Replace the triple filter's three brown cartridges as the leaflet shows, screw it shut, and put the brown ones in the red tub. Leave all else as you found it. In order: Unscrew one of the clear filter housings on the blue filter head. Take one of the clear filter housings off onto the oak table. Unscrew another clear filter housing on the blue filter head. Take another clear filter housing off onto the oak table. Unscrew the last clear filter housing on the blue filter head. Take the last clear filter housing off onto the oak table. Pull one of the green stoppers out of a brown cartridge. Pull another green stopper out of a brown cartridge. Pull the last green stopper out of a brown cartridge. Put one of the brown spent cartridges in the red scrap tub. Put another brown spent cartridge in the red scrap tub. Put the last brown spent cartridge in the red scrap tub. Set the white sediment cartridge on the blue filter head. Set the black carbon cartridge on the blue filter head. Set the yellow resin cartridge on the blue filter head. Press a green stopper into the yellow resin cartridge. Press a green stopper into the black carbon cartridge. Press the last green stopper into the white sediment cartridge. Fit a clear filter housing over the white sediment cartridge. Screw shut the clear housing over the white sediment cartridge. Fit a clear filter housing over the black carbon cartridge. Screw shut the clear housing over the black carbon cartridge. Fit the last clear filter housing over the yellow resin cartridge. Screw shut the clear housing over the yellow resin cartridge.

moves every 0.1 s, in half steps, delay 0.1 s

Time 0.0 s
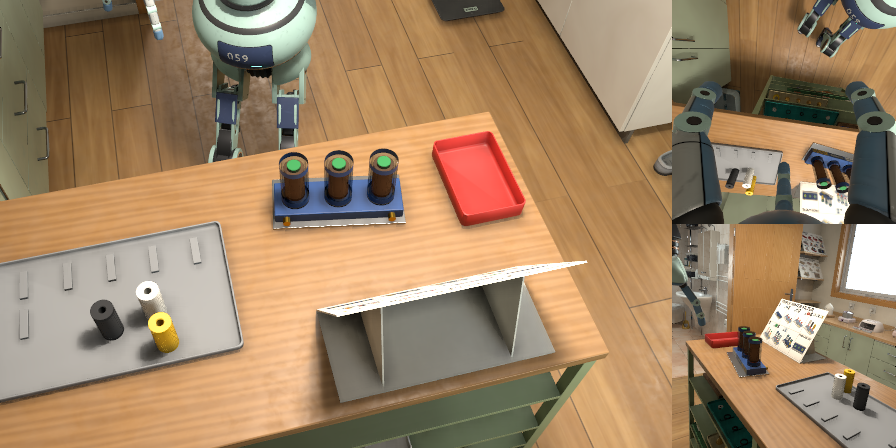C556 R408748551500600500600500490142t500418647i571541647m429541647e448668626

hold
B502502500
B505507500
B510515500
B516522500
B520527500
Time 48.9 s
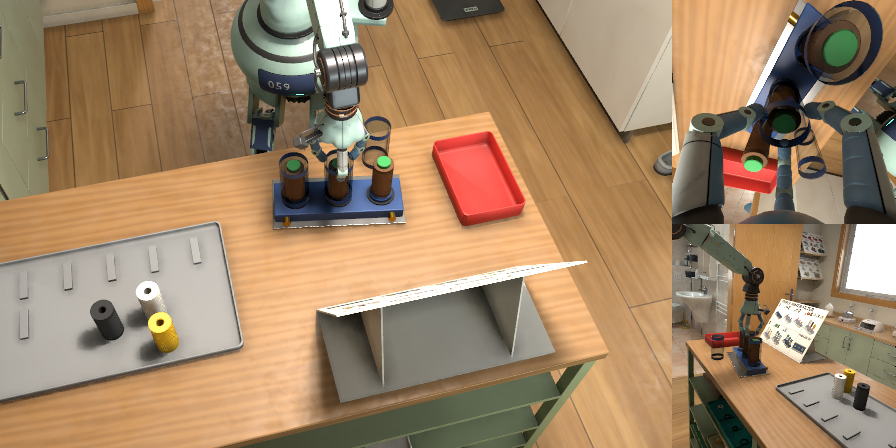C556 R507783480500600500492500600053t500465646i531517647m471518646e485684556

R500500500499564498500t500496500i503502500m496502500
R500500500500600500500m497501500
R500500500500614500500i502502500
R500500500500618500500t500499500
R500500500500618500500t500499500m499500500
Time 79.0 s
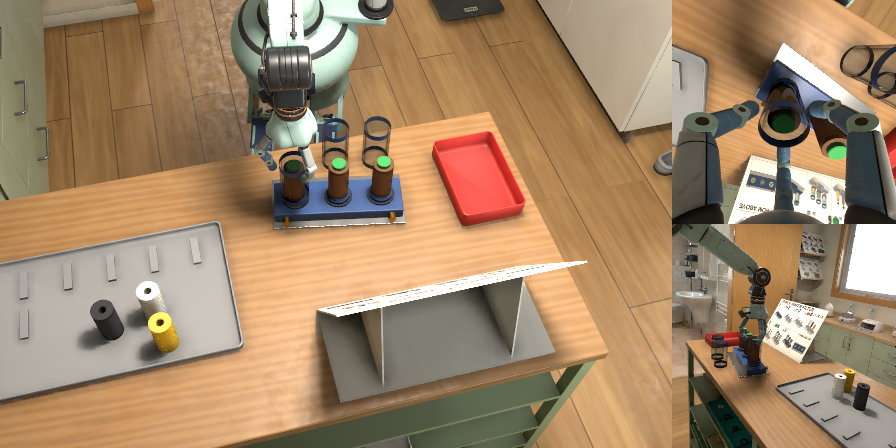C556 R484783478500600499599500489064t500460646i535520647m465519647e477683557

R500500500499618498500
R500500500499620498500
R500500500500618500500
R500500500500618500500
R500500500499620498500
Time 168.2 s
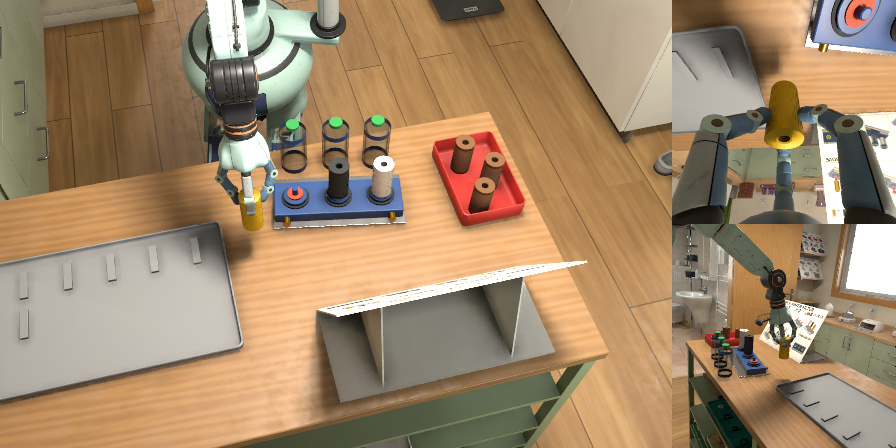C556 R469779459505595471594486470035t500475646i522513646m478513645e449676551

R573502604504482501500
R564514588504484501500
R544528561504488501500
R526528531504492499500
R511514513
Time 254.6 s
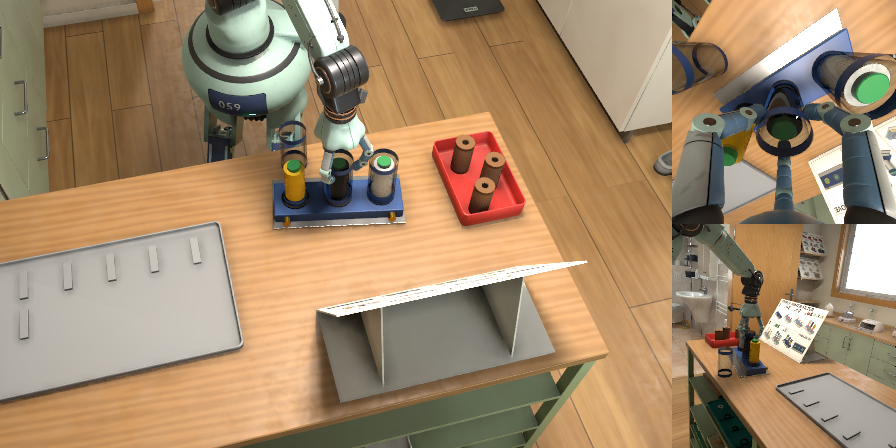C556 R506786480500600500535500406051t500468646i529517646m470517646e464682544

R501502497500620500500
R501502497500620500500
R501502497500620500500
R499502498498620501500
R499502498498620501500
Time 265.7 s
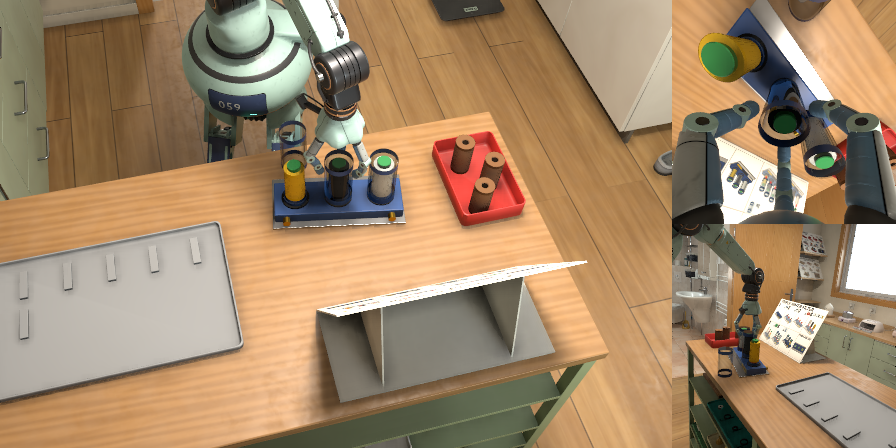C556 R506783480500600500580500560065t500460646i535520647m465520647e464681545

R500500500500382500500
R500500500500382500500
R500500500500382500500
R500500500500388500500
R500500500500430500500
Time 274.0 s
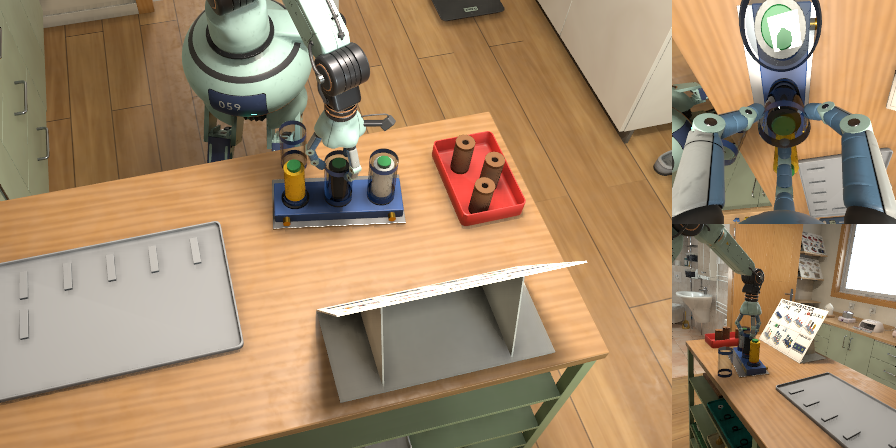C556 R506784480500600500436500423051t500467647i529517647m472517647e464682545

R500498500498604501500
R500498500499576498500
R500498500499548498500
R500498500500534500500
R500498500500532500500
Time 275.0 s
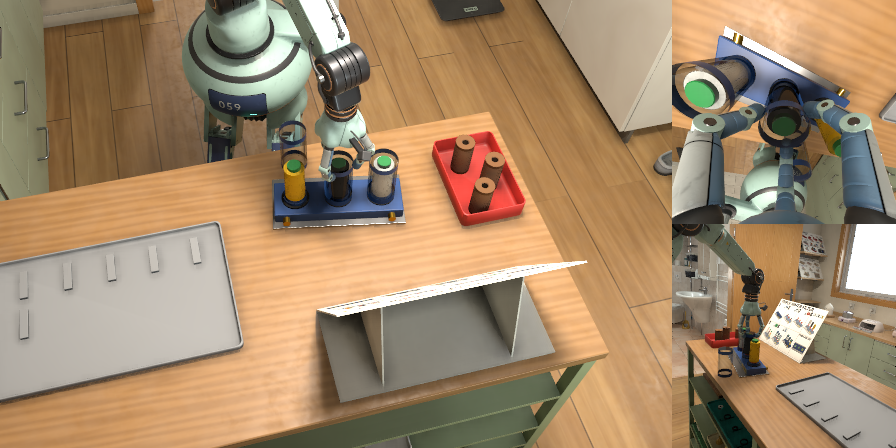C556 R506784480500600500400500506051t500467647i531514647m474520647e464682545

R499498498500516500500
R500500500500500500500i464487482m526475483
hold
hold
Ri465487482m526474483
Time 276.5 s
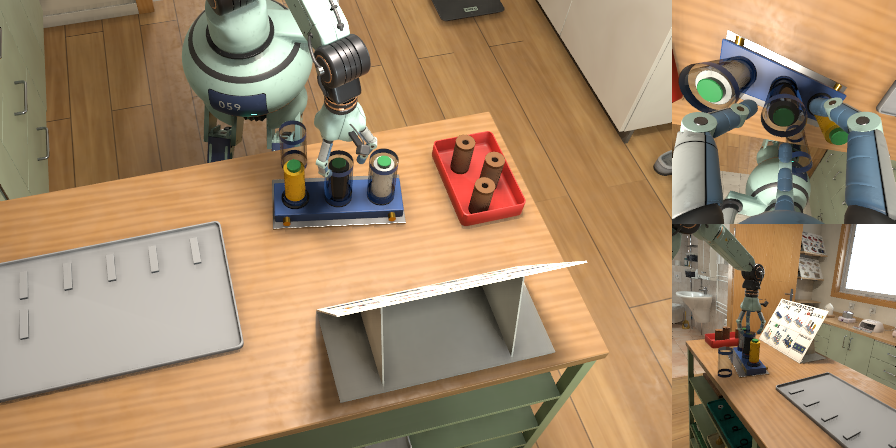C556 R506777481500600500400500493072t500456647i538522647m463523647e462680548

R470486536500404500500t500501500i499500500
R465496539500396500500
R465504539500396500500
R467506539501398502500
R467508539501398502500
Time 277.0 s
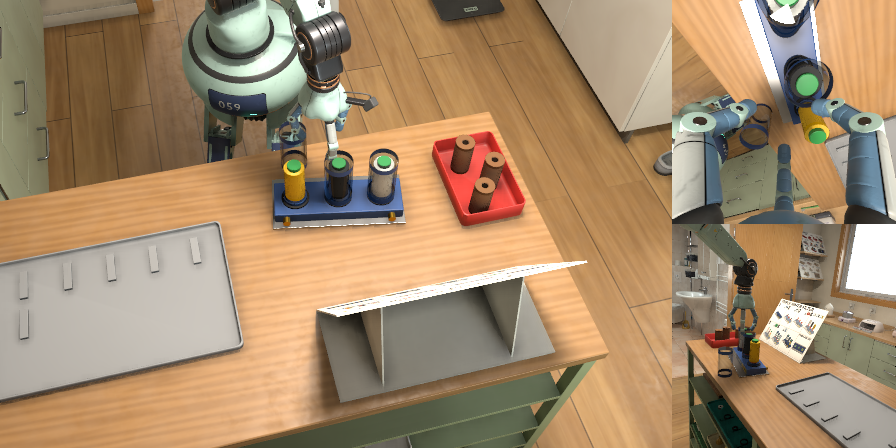C556 R497776492500600499447499415071t500457647i538522647m463522647e456674558

R467512539503396501500
R465514539503394501500
R467514539501396502500
R469516538500398500500
R469518538503396501500
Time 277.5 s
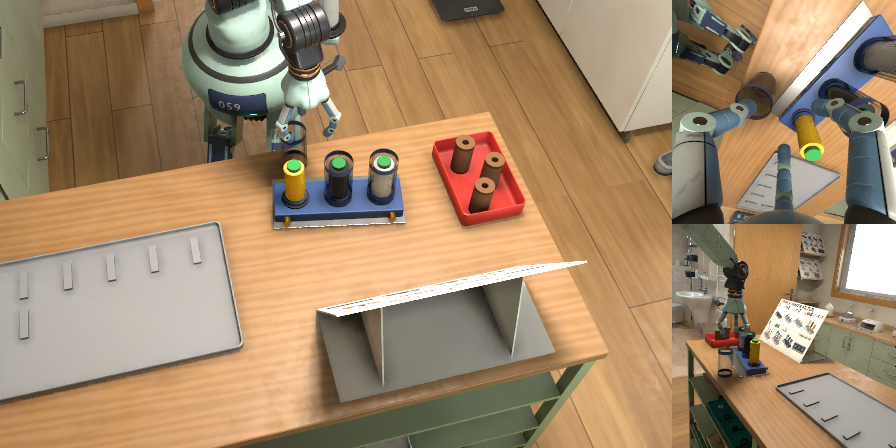C556 R488780502500600499541499409070t500457647i538522647m463522647e450671566

R470522536501400502500
R472524531500404500500
R482518521500432500500
R492508509501472502500
hold
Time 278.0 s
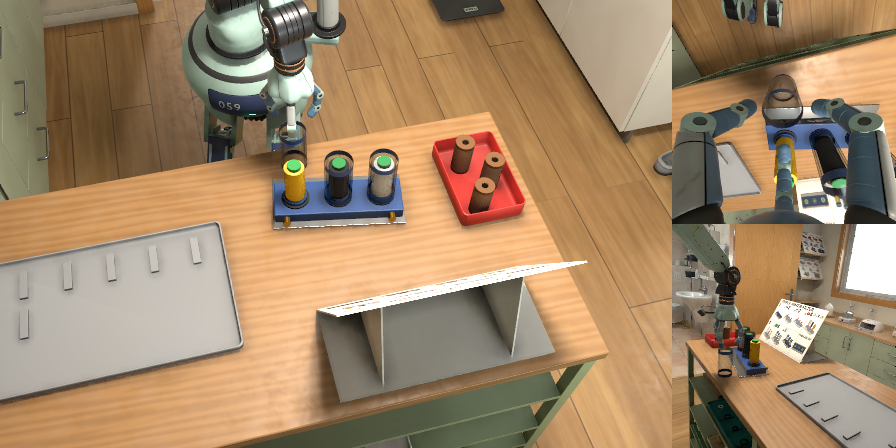C556 R482784509500600500589500455070t500457647i538522647m463522647e448670570

hold
R500514500
R498528501
R497542499
R499548498
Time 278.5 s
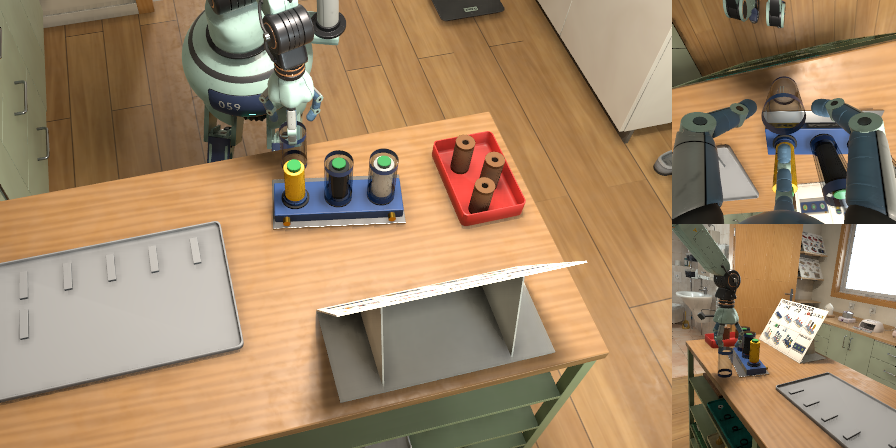C556 R482790509500600500589500455070t500457647i538522647m463522647e449671567

R500540500
R499528503
R498514501
R500504500
hold
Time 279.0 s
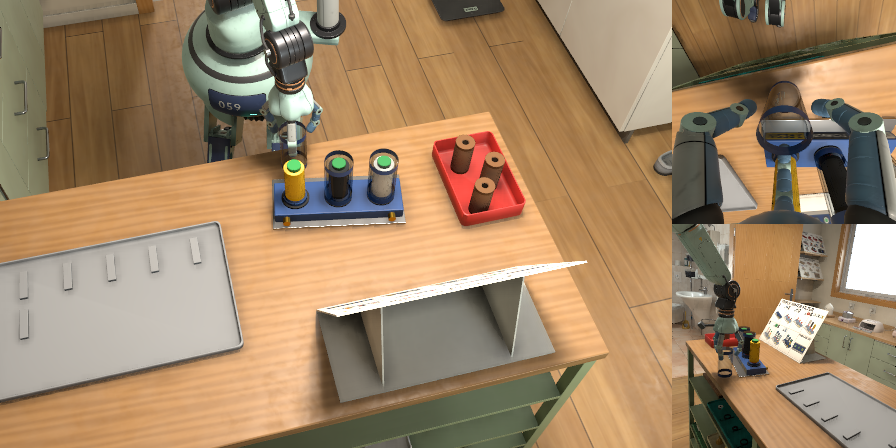C556 R482796509500600500589500455070t500457647i538522647m463522647e451672563

hold
Rt500506500i495497500m505497500
Rt500512500i489494500m511494500
Rt500512500m511493500
Rt500513500i489494500m511493500
Rt500504499i495497499m506496498
Rt500514495i483490493m519489492
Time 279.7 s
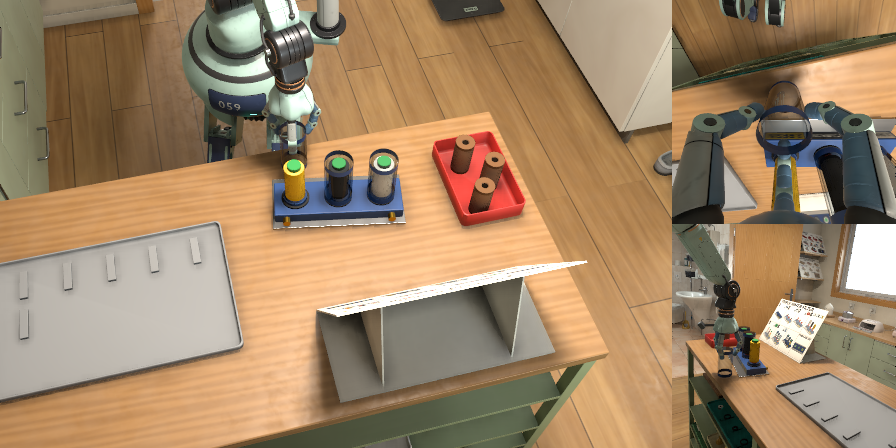C556 R481796509500600500589500455053t500466648i530518648m470518648e451672563

Rt500523490i472483485m530482484
Rt500526488i469482482m533481481
Ri469483484m532481483
Ri470483484
hold
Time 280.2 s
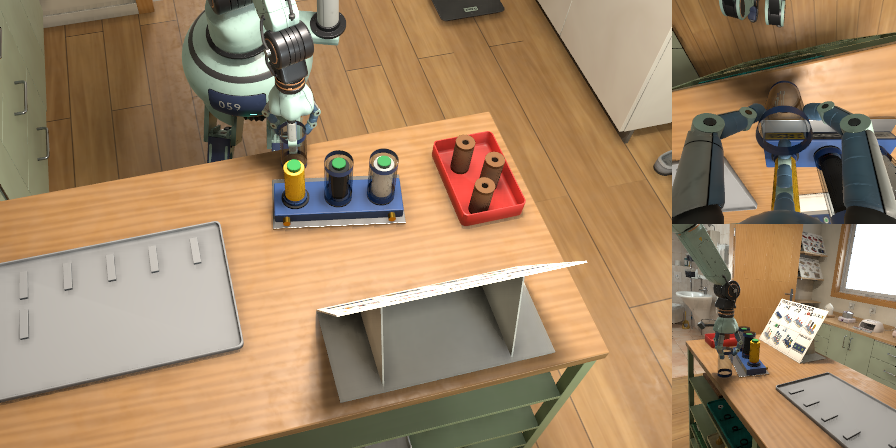C556 R482796509500600500589500455051t500467646i529517646m471518647e451672563

Rt500525490m531480483
R500496500
R500484500
R500468500500492500500
R501444497500458500500
R501422496502424499500
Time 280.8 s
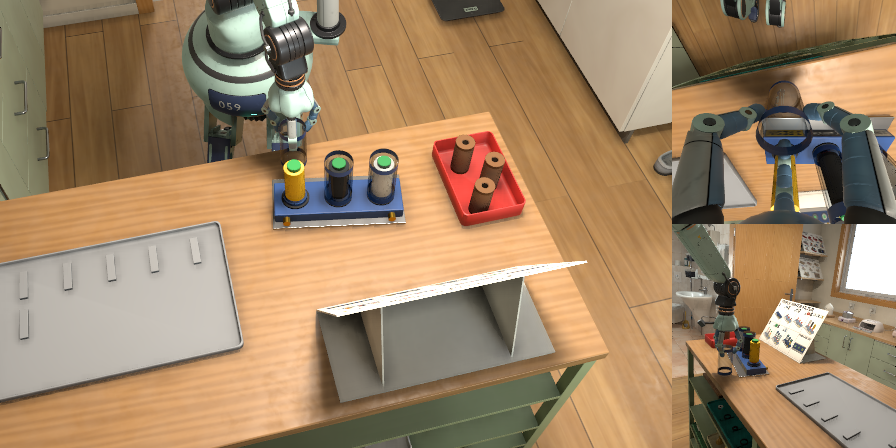C556 R482791509500600500592500461051t500467646i529517646m471518647e449671567

R501412489502406499500
R500410481500400500500
R500412470500398500500
R503414459500396500500
R505426446501396502500
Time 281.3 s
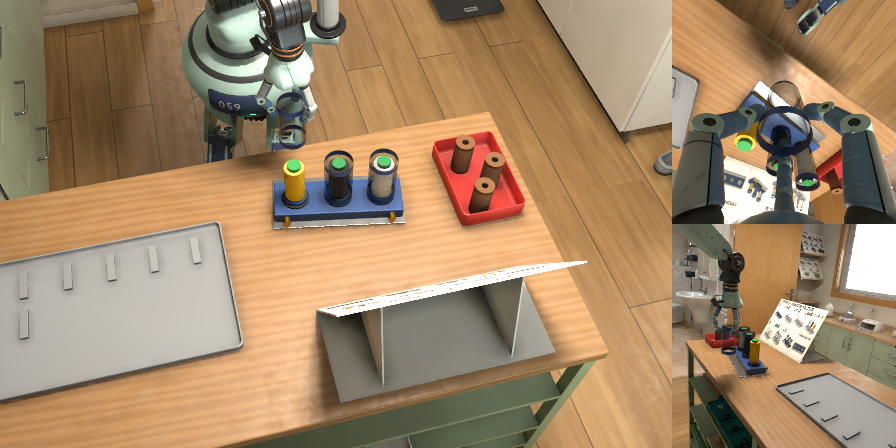C556 R482767504501600500588500548051t500467646i529517646m471517647e446669574

R505438435501398502500
R506454424500398500500
R505470416500398500500
R504492425498410501500
R505510439498428501500
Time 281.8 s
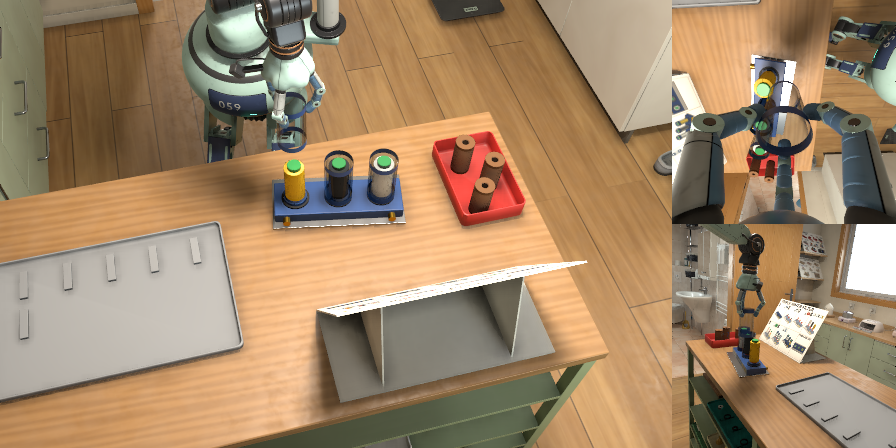C556 R483754484500600501513499599051t500467646i529517646m471517647e451673561

R502510468500458500500
hold
hold
R501500502
R502504499498500501500
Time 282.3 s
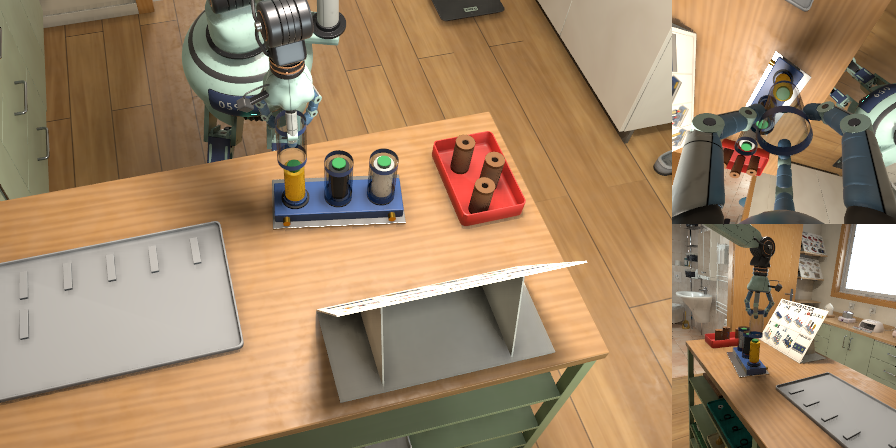C556 R483756479500600501487499599051t500467646i529517646m471517647e452674557

R502524499498498501500
R502548499
R502564499500496500500
R501572497499494498500
R500574500499494498500
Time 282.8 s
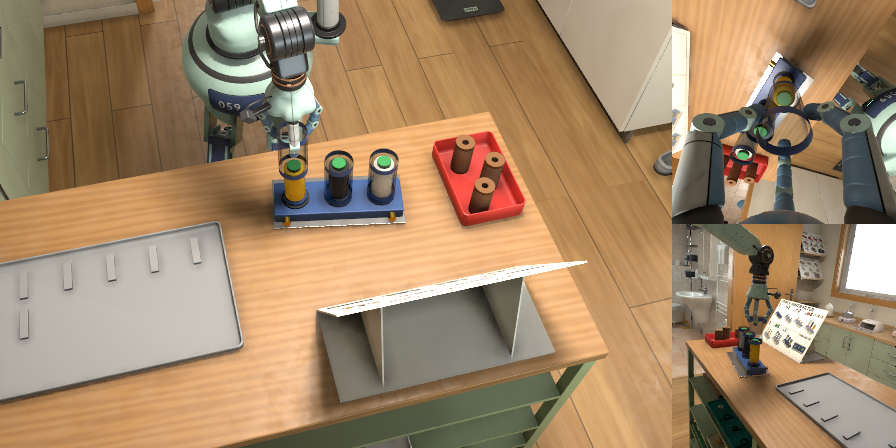C556 R484767478500600500484500599051t500467646i529517646m471517647e453676553

R500574500500496500500i470484484m530479483
R500560500500496500500
R500546500
R498530501498498501500
R498518501498500501500
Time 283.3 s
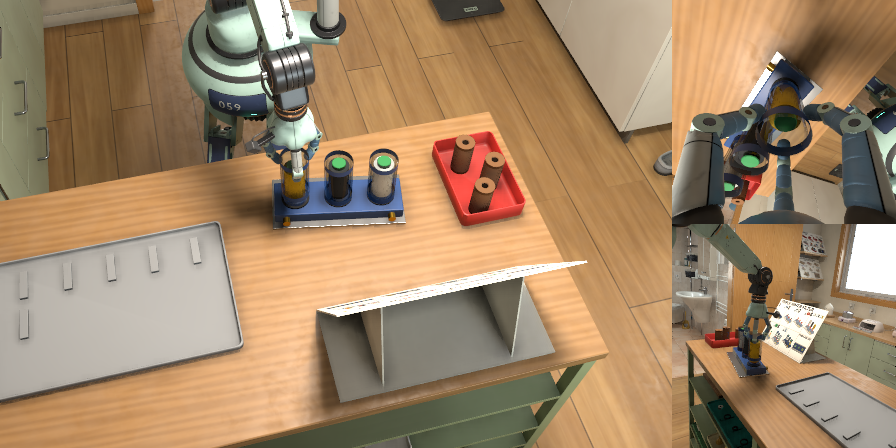C556 R484784478500600500481500598051t500467646i528517646m470517647e455678548

R500508500500512500500
R502502499500528500500
R502502499500564500500
R500502500500600500500
R500502500500618500500
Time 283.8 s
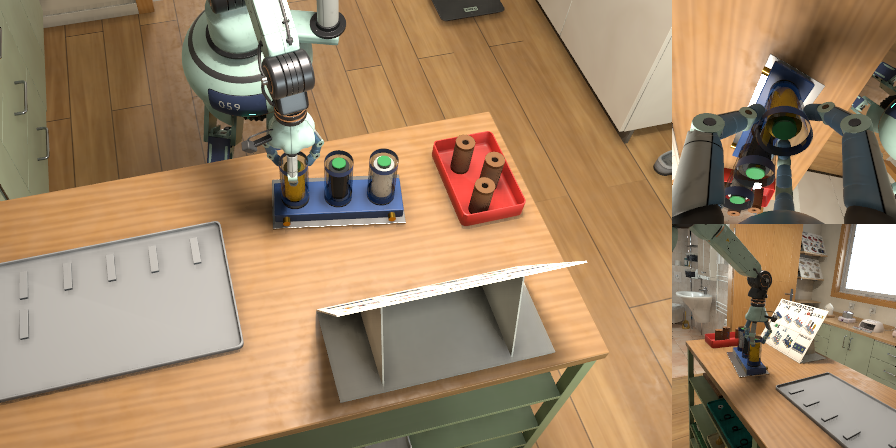C556 R484785478500600500515500599051t500467646i528517646m471517647e455679548

R500502500500622500500
R500502500500620500500
R500502500500620500500
R500502500500622500500
R500502500500622500500
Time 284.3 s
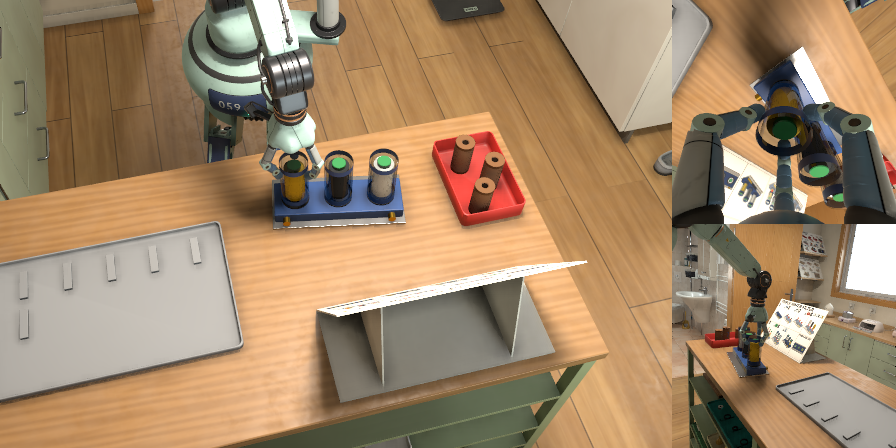C556 R484785479500600500595500530051t500467646i528517646m471517647e455678548

R500502500500620500500
R500502500500622500500
R498502501499620498500
R498502501499620498500
R498502501502620499500
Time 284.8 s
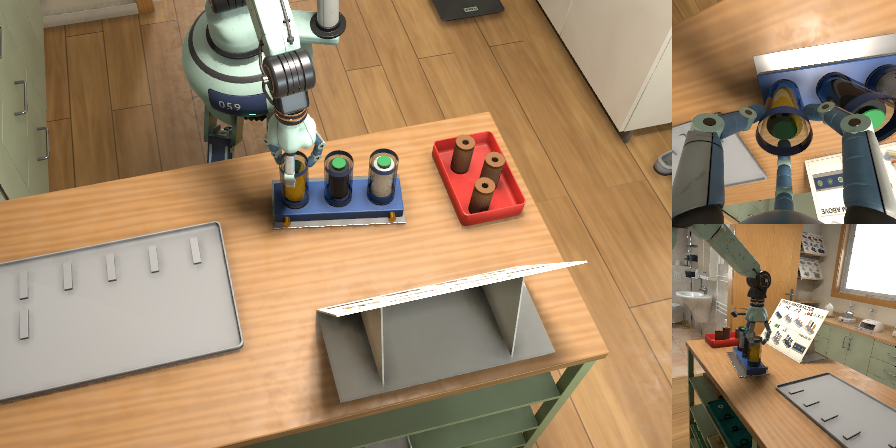C556 R484785479500600499569499428051t500467646i528517646m471517647e455678548

R500502500502622499500
R498502501499622498500
R498500501499620498500
R498500501500622500500
R498502501500618500500
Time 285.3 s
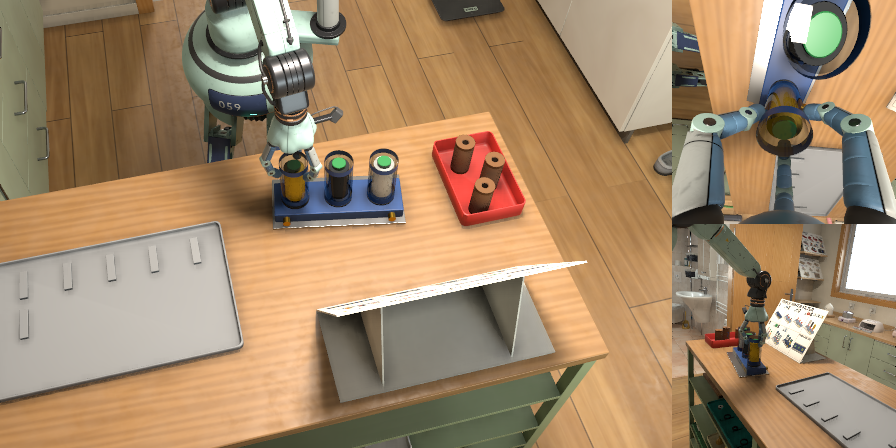C556 R484785479500600500464500407051t500467646i528517646m471517647e455678548

R498502501499618498500
R498500501499620498500
R500500500500620500500
R501500502500620500500
R501500502500622500500
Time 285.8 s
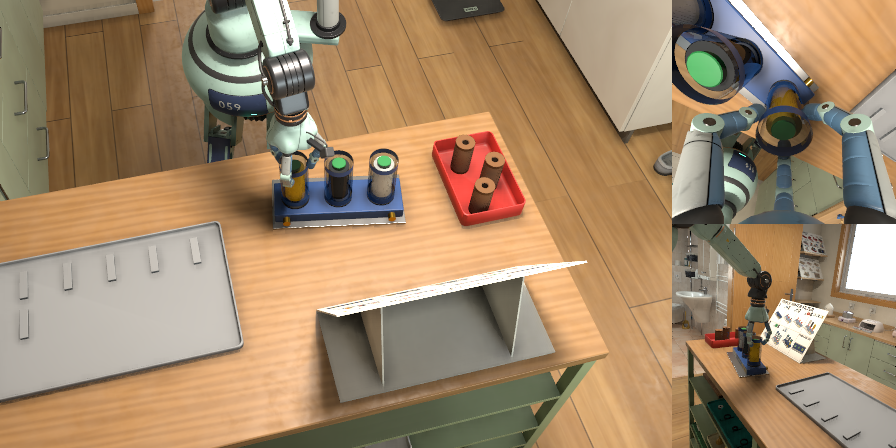C556 R484785478500600500400500491051t500467646i528517646m471517647e455679548

R500500500500620500500i470482484
R500500500500620500500
R500500500498610501500
R500500500498570501500
hold
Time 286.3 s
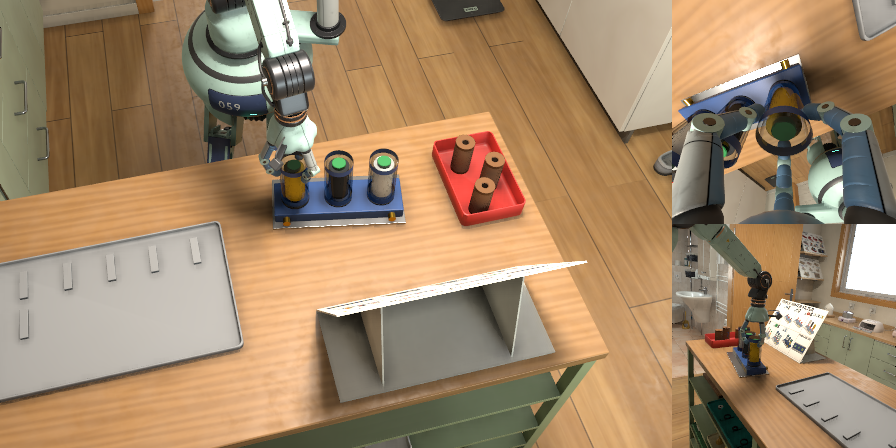C556 R484785478500600500443500582051t500467646i529516646m471517647e455679548

R500500500500504500500
hold
Rt500519494i477487490m524484489
R500498500500498500500t500507498i492495497m509494497
R500496500500496500500t500499500i501500500m499500500
R500488500500488500500t500497500i503501500m497502500
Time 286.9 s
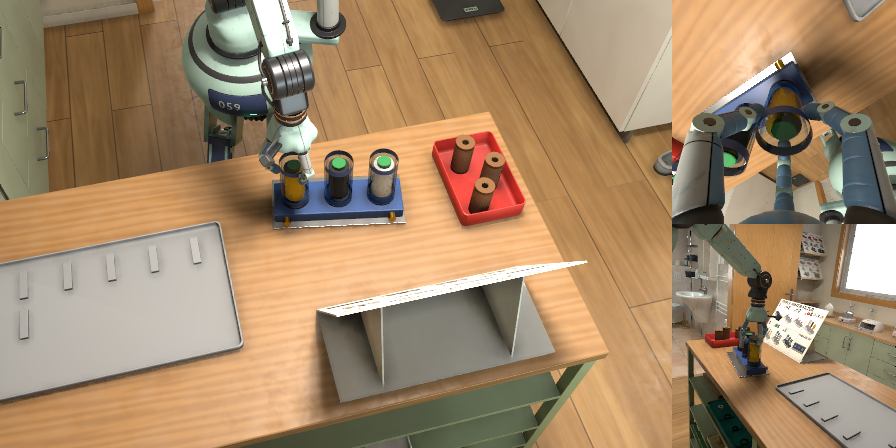C556 R484785478500600500446500584052t500466647i529517646m470517647e455679548

R501482502500474500500t500495500i504502500m496503500
R501486502498436501500t500495500i505503500m496503500
R500494500498400501500t500496500m497502500
R500498500501386502500t500498500i502501500m499500500
R500500500501382502500
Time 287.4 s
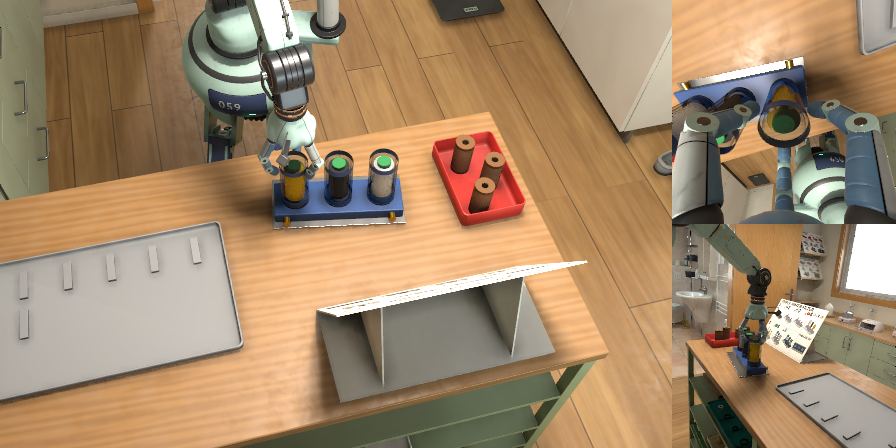C556 R484783479500600499409500541064t500460647i535520646m465521647e455678549

R500500500500382500500
R500500500500380500500
R500500500500382500500
R500500500501380502500
R500500500501382502500
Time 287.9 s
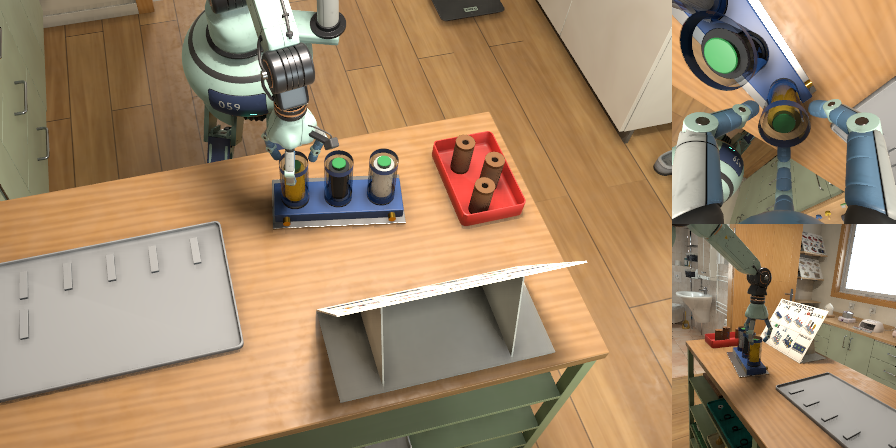C556 R484782479500600499423500436064t500460647i535520646m465520647e455678549

R500500500500382500500
R500500500502382499500
R500500500501380502500
R500502500501380502500
R500500500500380500500
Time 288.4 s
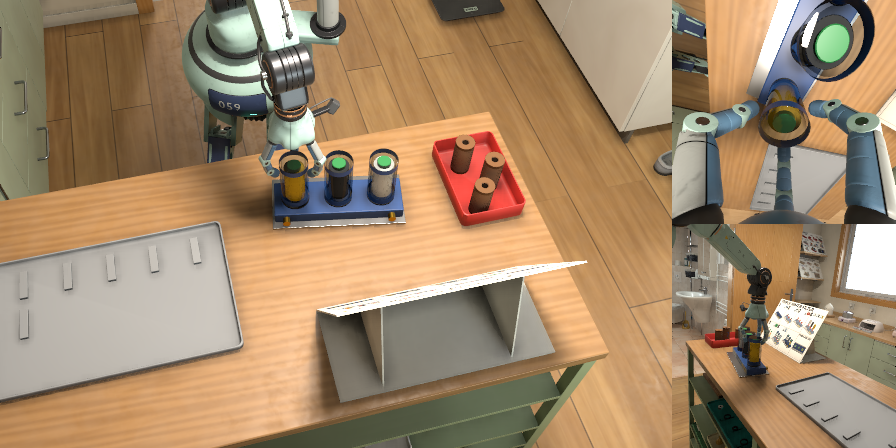C556 R484783479500600500523500403064t500460647i535520646m465520647e455678549

R500500500500380500500
R500500500500382500500
R500500500501380502500
R499500498501382502500
R500500500500382500500
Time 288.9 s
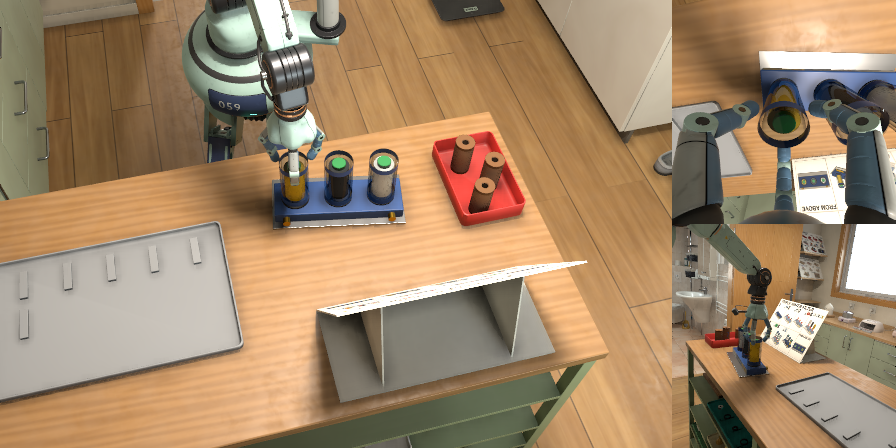C556 R484783479500600500598500479064t500460647i535520646m465520647e455678549

R500500500500384500500
R500500500500382500500
R500500500501380502500
R500500500501382502500
R500500500500382500500
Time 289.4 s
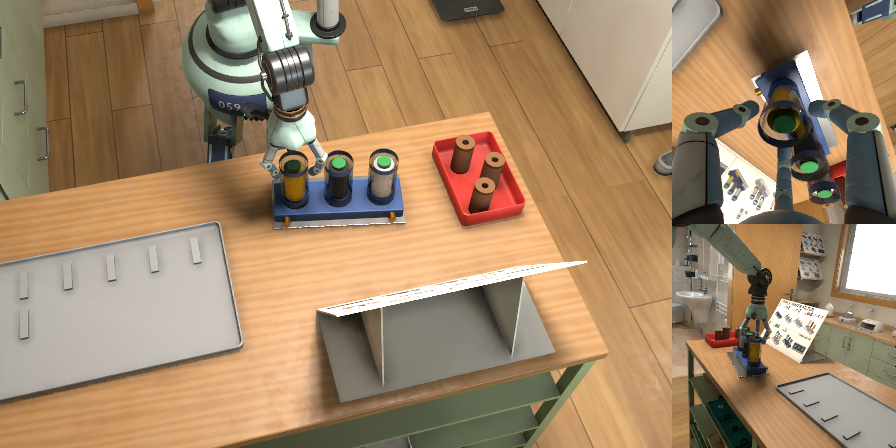C556 R484783479500600500562500578064t500460647i535520646m465520647e455678549

R500500500500380500500
R500500500500388500500
R500500500500430500500
R500500500500476500500
hold
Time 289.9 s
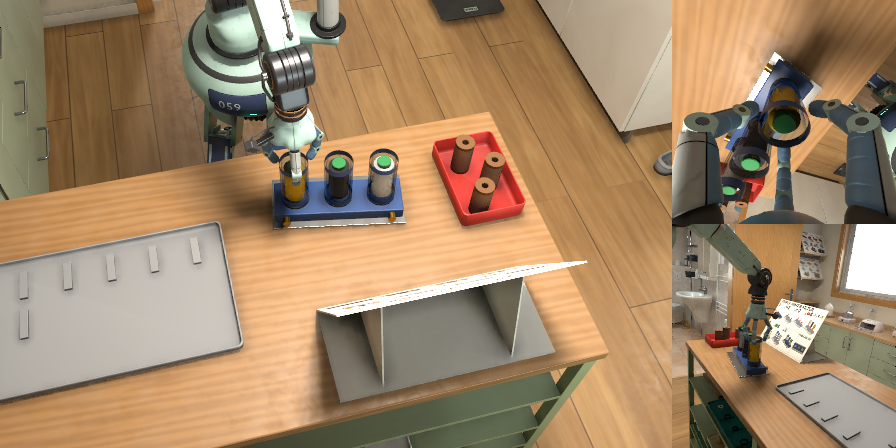C556 R484783479500600500481500598064t500460647i535520646m465520647e455678549

hold
Rt500506500i495497500m506497500
R500500500500504500500t500512500i490494500m511494500
R498500501500514500500t500512500i490494500m511494500
R498500501500528500500t500506500i493496500m505497500
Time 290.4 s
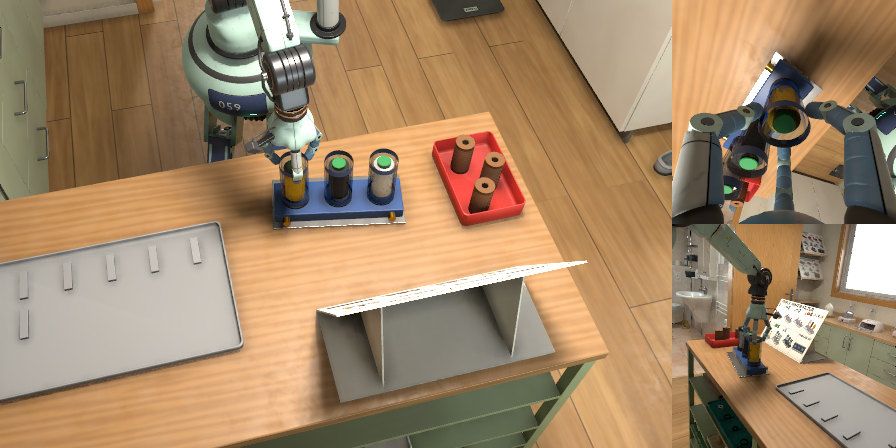C556 R484782479500600500485500599053t500466647i531517647m470518648e455678549

R500502500500562500500t500509497i488494496m512492495
R500502500500598500500t500519492i477488489m524485488
R498502501500616500500t500526488i468483482m532480481
R498500501500618500500i469483483
R500500500500620500500i470483484
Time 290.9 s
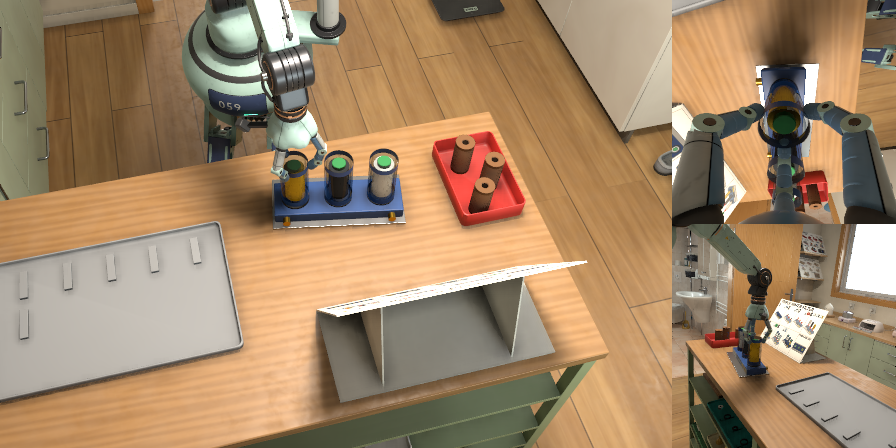C556 R484783479500600500566500575051t500467646i529516646m471517647e455678549

R500500500500618500500m531481483
R500498500500620500500
R500498500500620500500
R500500500498620501500
R500500500498620501500
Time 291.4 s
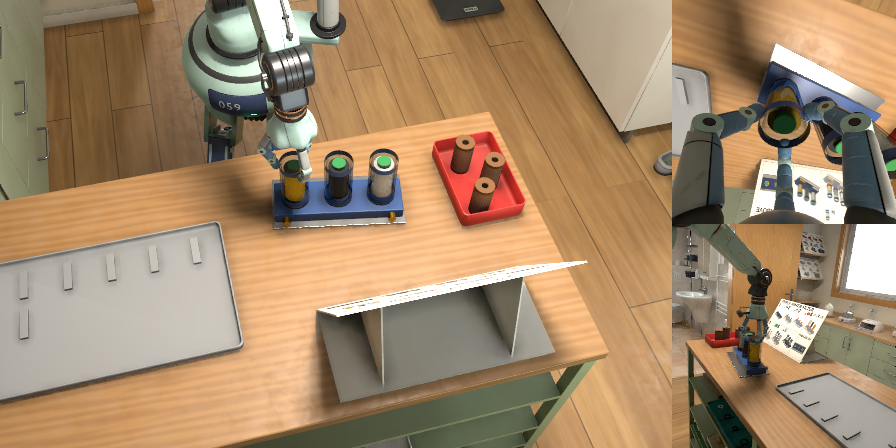C556 R484783479500600500597500475051t500467646i529516646m472518647e455678549

R500498500499620498500
R500498500499620498500
R500500500500618500500
R500500500500620500500i469484484m530479483
R500498500499620498500
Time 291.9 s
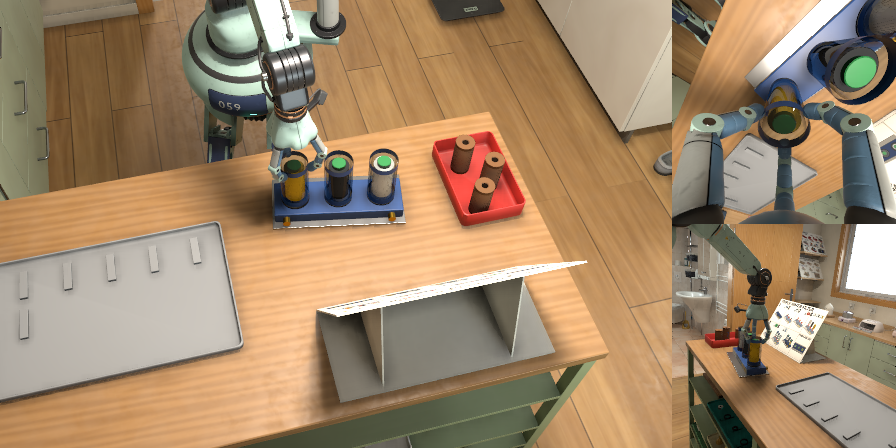C556 R484783479500600500519500402051t500467646i529516646m472517647e455678549

R500498500499620498500
R498500501500618500500
R500498500500618500500
R500498500500622500500
R498500501500618500500
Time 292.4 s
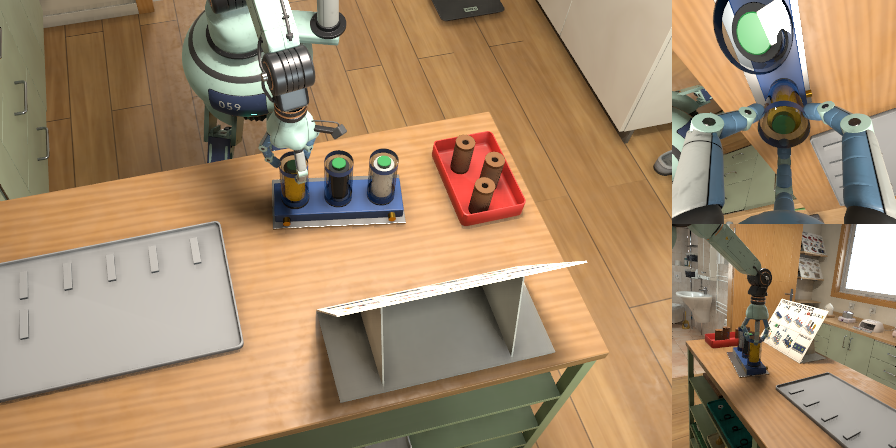C556 R484783479500600500420500440051t500467646i529516646m471517647e455678549

R498500501500618500500
R500498500498618501500
R500498500498620501500
R500498500499620498500
R500500500499618498500
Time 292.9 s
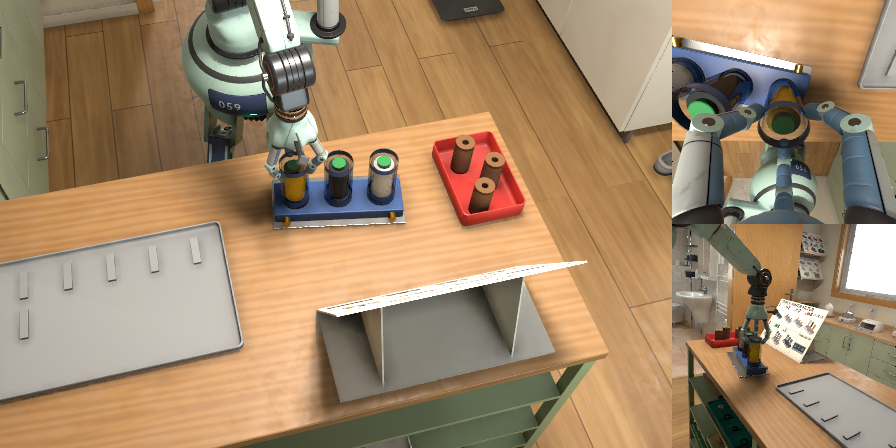C556 R484783479500600500411500545051t500467646i529516646m471517647e455678549

R500498500500612500500
R500498500500568500500
R500498500500526500500
hold
hold
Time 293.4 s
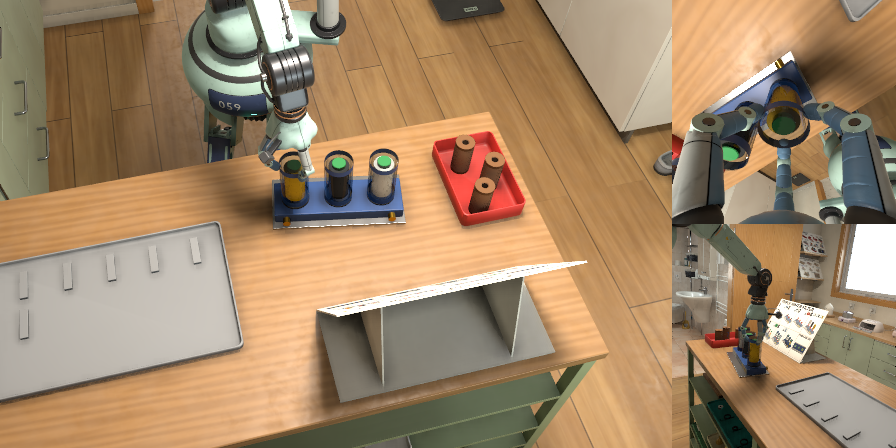C556 R484783479500600500447500585051t500467646i529516646m471517647e455678549

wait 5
R501496502498498501500t500513496i484491494m516489493
R501496502498496501500t500501500i499500500m501500500
R500498500500488500500t500498500i502501500m498501500
R500498500500474500500t500496500i503502500m497502500
R500498500500436500500t500495500i505502500m495503500
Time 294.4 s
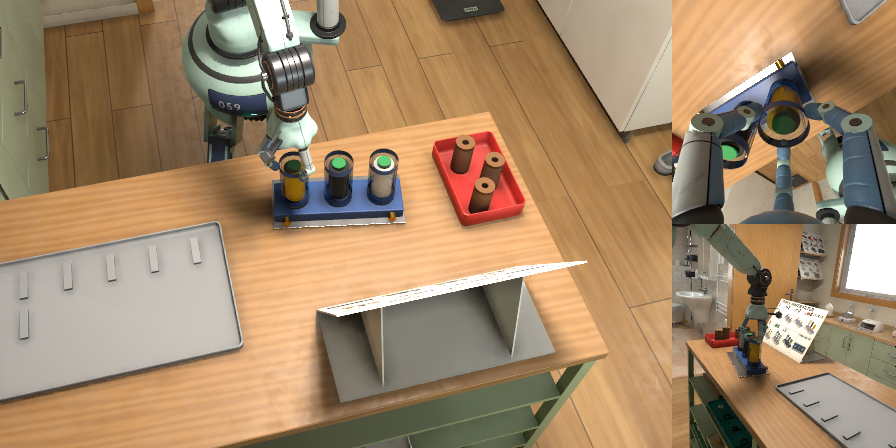C556 R484783479500600500441500581055t500464647i530518647m469518647e455678549

R501498502500400500500t500495500i505502500
R500500500500384500500t500498500i503501500m498502500
R500502500501380502500
R500502500501380502500
R500500500500382500500
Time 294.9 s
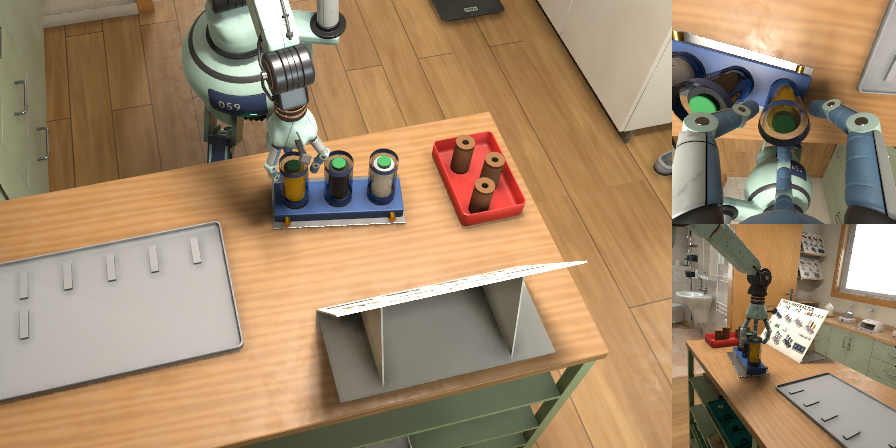C556 R484783479500600500400500498064t500460647i535520647m465520647e455678549

R500500500500382500500
R500500500500380500500
R500500500500380500500
R500500500501380502500
R500500500501380502500
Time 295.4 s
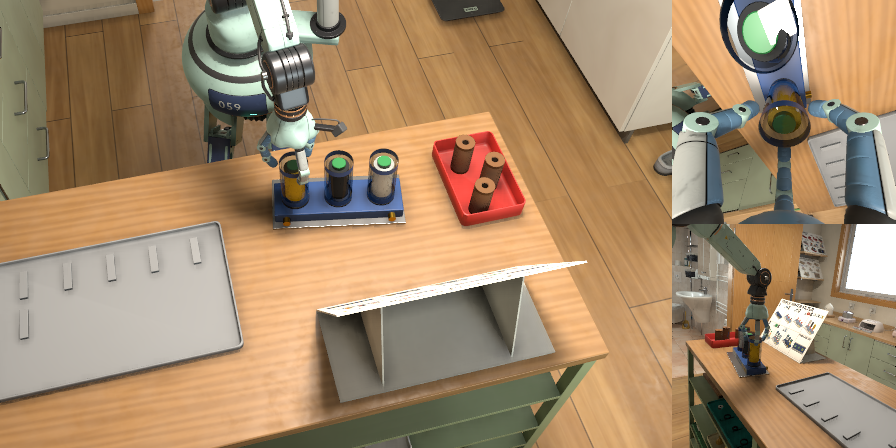C556 R484783479500600499457499410064t500460647i535520647m465520647e455678549

R500500500500380500500
R500500500500382500500
R500500500501380502500
R500500500501382502500
R500500500501382502500
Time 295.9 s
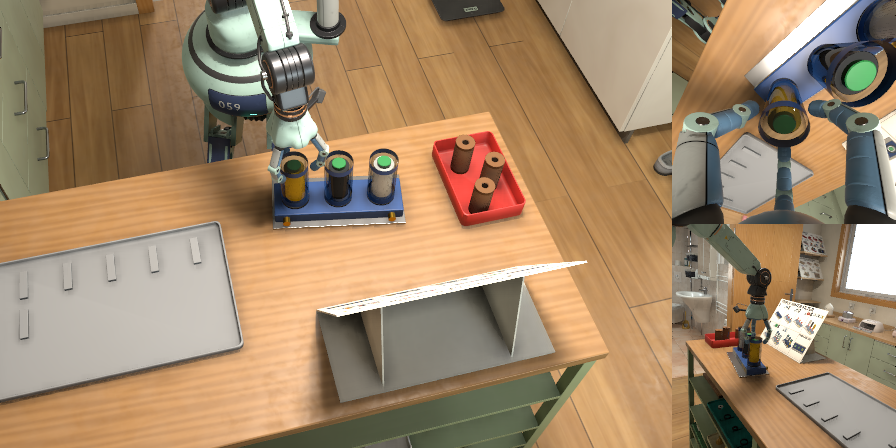C556 R484783479500600500563500423064t500460647i535520647m465520647e455678549

R500500500500382500500
R500500500500380500500
R500500500501382502500
R500500500501380502500
R500500500500382500500
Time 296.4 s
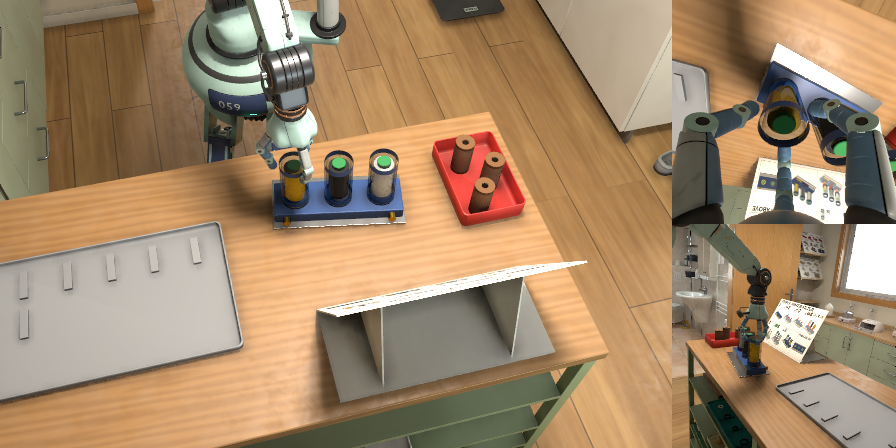C556 R484783479500600500597500522064t500460647i535520647m465520647e455678549

R500500500500380500500
R500500500500382500500
R500500500501380502500
R500500500501380502500
R500500500500388500500
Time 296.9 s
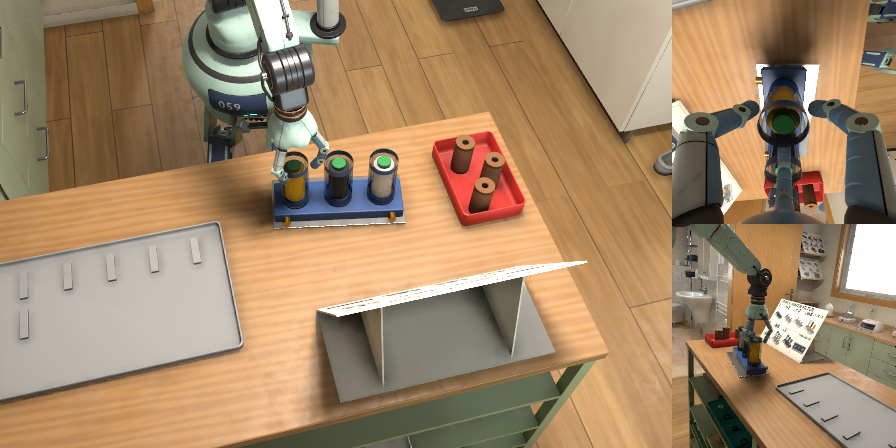C556 R484783479500600500522500597064t500460647i535520647m465520647e455678549

R500500500500430500500
hold
hold
R500500500499500498500
hold
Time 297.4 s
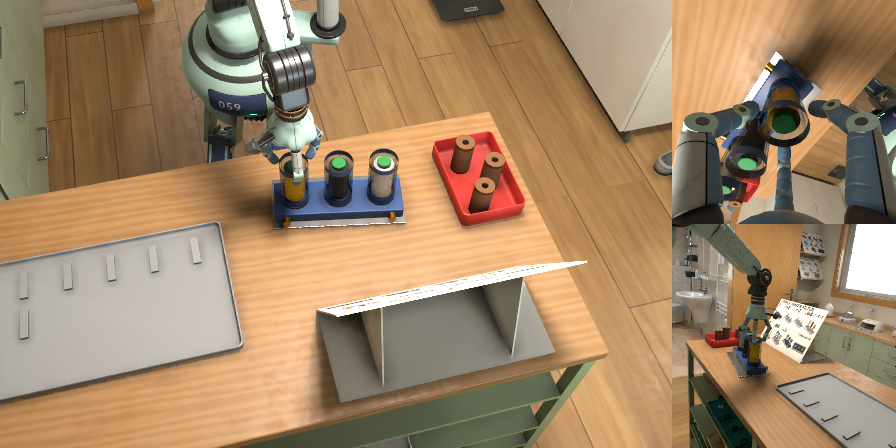C556 R484783479500600500480500598064t500460647i535520647m465520647e455678549

hold
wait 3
R500502500
hold
hold
hold
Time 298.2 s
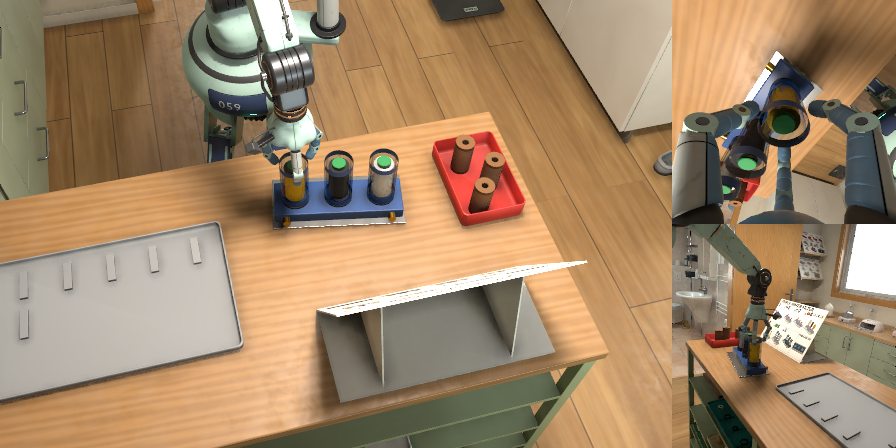C556 R484783479500600500480500598064t500460647i535520647m465520647e455678549

R500500500501502502500t500512500i489494500m511493500
R500500500501504502500
R500500500500512500500t500512500i489494500m511493499
R500500500500526500500t500505498i494497498m507496497
R498500501500564500500t500515494i481490492m518488491
R498502501500600500500t500524489i471483484m529482484
